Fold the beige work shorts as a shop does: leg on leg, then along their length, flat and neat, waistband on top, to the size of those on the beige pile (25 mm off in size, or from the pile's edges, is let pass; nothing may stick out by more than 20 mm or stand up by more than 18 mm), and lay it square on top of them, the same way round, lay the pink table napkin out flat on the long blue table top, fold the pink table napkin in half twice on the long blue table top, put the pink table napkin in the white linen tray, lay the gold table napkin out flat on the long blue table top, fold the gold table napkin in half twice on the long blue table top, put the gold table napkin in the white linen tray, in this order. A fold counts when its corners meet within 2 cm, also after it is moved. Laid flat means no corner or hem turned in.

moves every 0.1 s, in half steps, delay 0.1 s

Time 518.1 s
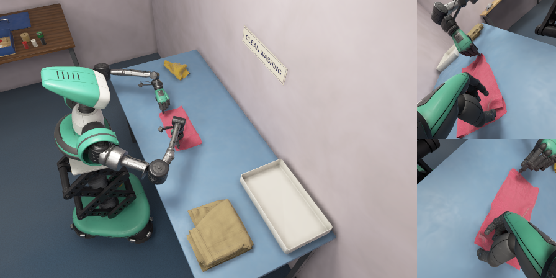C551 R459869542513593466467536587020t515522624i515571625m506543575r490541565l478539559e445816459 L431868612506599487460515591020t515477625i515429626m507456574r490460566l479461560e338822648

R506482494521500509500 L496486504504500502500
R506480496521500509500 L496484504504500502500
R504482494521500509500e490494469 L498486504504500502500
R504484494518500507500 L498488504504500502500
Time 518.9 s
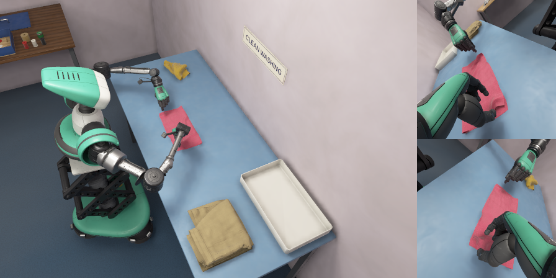C551 R461863541504599491465510593020t515522624i515571625m506543575r490541565l478539559e441816447 L430863614504600492460509591020t515477625i515429626m507456574r490460566l479461560e339820649

hold
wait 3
R500500502502500500500 L502500498
R498502506502500502500 L504500494
R497502512504500502500 L503502488498500498500
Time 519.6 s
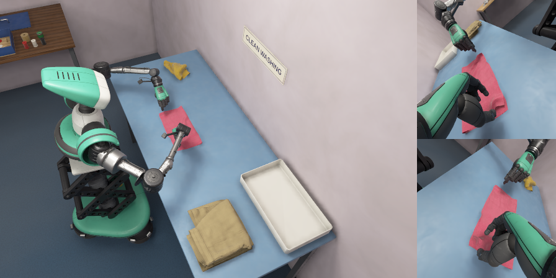C551 R461863541503600492465509593020t515522624i515571625m506543575r490541565l478539559e440816447 L430863614504600492460509591020t515477625i515429626m507456574r490460566l479461560e339820649

R493502516506498502500 L505504484496500498500
R493504518508498503500 L507504482496500498500
R493504520508498503500 L509504477496500498500
R493506520508498503500 L507506478496498496500
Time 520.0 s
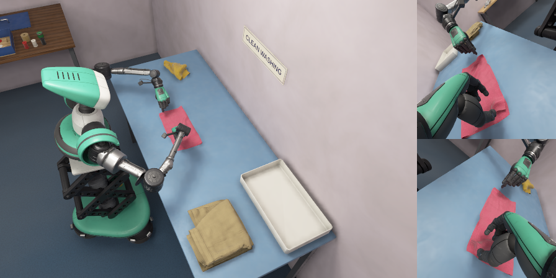C551 R459864545501600496464504593020t515522624i515571625m506543575r490541565l478539559e440817448 L431863611504599490460511591020t515477625i515429626m507456574r490460566l479461560e340821648

R491506521508500503500 L507506478496498496500
R491506521508500503500 L507504478494500498500
R491504523510498503500 L509504477494500498500
R491506521510498503500 L509506477496500496500
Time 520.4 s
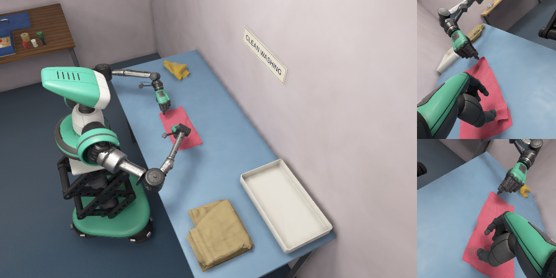C551 R458865549499600502463498593020t515522624i515571625m506543575r490541565l478539559e441819450 L432865606506599486460515590020t515477625i515429626m507456574r490460566l479461560e341823648

R491506521510498503500 L507506478496500496500
R491504521510498505500 L507506478494500498500
R493506520510498505500 L507506478494498498500
R493506520512498505500 L509506477494498496500
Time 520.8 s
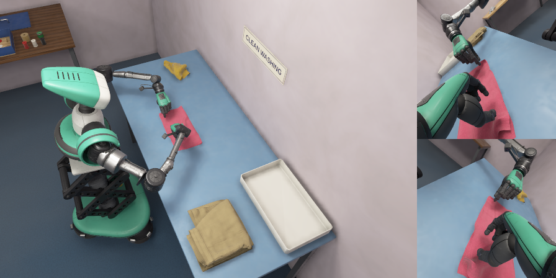C551 R456866554495599509462490592020t515522624i515571625m506543575r490541565l478539559e441822451 L434866601508598483460519590020t515477625i515429626m507456574r490460566l479461560e342825647

R493508520514498505500 L507506478492500497500
R493508518514498505500 L507508480492500497500
R493510516516496507500 L505510482492498495500
R495512512516496507500 L505510488492498495500
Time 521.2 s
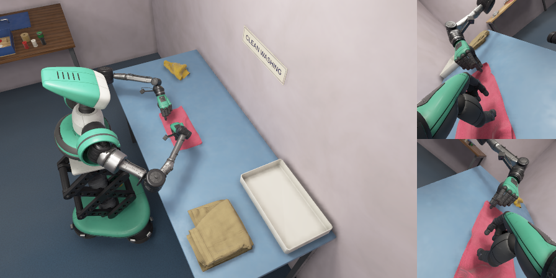C551 R455868559491598519461480590020t515522624i515571625m506543575r490541565l478539559e440825452 L436868596510597477460525588020t515477625i515429626m507456574r490460566l479461560e343827646

R498514506514498505500 L502512494492500497500
R500514502508500503500 L502514498e498502498
R500516500 L500516498
R498514500 L500514500
